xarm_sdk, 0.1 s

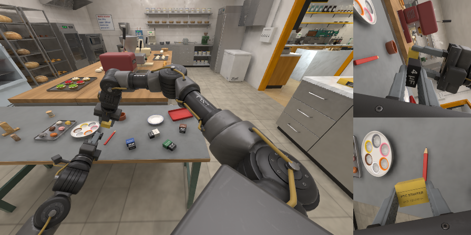R 740 -167 983, 48 19 -86, -53 -71 -46, 44. L 669 -94 979, 78 -63 0, -31 -39 87, 19. Camera 111 -62 1391, 56 -58 -59, -72 -69 0
right.set_servo_cartesian([740.1, -166.6, 982.6, -151.9, -13.7, -44.1])
right.set_gripper_position(341)
left.set_servo_cartesian([668.6, -93.9, 978.8, 90.2, -30.0, 50.8])
left.set_gripper_position(145)

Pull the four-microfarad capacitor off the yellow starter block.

right.set_servo_cartesian([747.9, -225.0, 966.9, -161.6, -15.5, -35.7])
right.set_gripper_position(266)
left.set_servo_cartesian([668.8, -94.5, 978.8, 90.1, -30.1, 50.8])
left.set_gripper_position(2)
